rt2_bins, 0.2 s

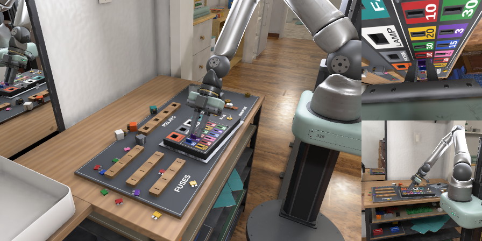R 265 -377 55, 57 -6 -82, 9 100 -2, 17. Base. Camera 948 -71 521, -77 -41 -49, -47 88 0

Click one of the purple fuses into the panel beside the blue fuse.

0 128 128 134 128 128 128 255 128 128 128
